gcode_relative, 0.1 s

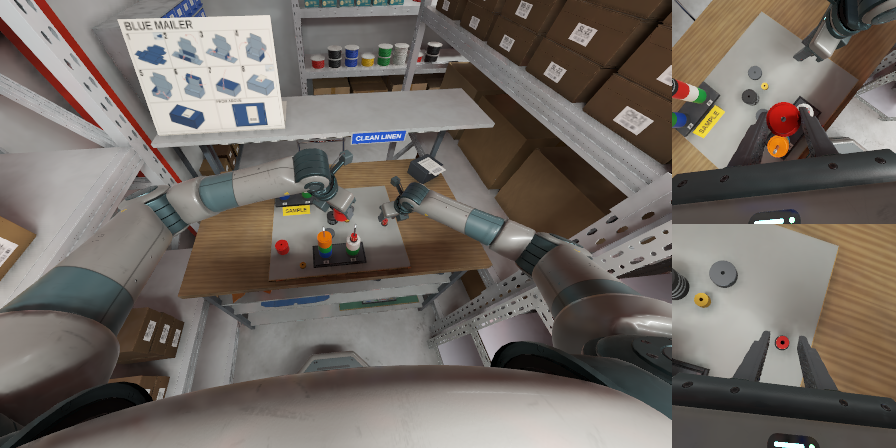R 676 -266 61, 41 7 -91, 17 -98 0, 45. L 566 -63 259, 31 -29 -91, -68 -74 0, 49. Base. Head -5 54. Camera 129 -7 798, 58 -5 -81, -9 -100 0

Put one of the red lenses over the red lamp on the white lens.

T1 G91 G1 X0.1 Y-0.4 Z-0.2
T2 G91 G1 X-3.5 Y-10.1 Z-0.2 A0.2 B0.0 C-0.6 S43.5
